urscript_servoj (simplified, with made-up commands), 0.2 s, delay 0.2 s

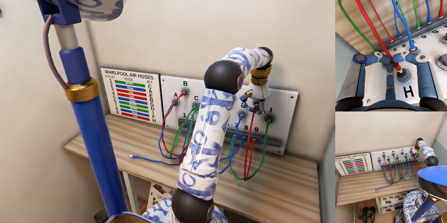R joints 4 24 -3 78 2 68 -43, 592 -58 1150, 16 0 -99, 81 57 13, 5, tips 0 -10 132, 12 5 133, -9 2 133. Torso joints 580. Base. Camera -292 -167 1655, 73 46 -50, 49 -87 -7
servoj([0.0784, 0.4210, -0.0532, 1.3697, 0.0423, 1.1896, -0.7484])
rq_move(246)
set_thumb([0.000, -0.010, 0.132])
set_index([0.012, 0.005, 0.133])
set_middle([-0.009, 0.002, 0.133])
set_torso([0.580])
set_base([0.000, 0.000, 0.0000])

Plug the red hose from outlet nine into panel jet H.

servoj([0.0779, 0.4716, -0.0516, 1.2901, 0.0426, 1.2280, -0.7440])
rq_move(255)
set_thumb([0.000, -0.006, 0.129])
set_index([0.002, 0.001, 0.127])
set_middle([0.000, 0.000, 0.127])
